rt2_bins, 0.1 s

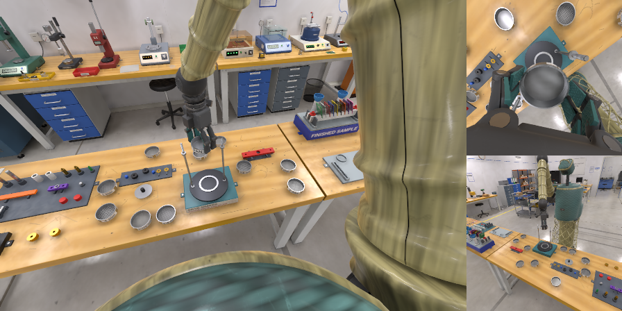R 651 -43 321, -1 0 -100, -85 -53 1, 79. Base. Head -15 46. Camera 128 -22 781, 67 -18 -72, -26 -97 0

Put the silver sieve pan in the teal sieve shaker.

0 128 128 109 128 128 128 100 128 128 128 128 128
